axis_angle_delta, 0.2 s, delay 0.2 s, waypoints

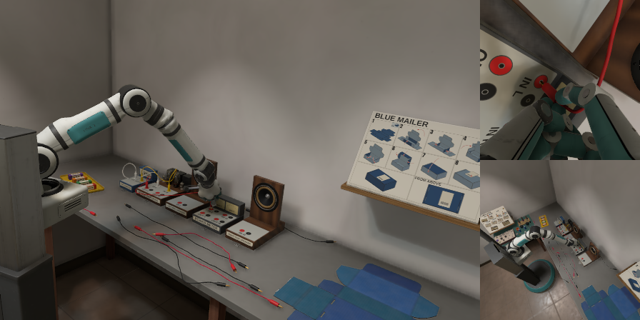R 677 -357 90, 62 9 -78, 70 -52 49, 22, tips 0 24 109, 7 -5 144, -16 -18 81, -7 6 143, -16 -5 147. Base. Camera -771 -934 787, 91 29 -30, 33 -94 9

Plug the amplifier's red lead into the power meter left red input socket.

position: 0.0 0.2 0.0; gripper: 1.9; thumb: 0.0 0.5 -1.0; index: -1.1 0.6 -0.7; middle: 0.3 0.2 1.2; ring: 0.9 -0.9 -0.7; little: 0.0 0.0 0.0
base: 0.0 0.0 0.0
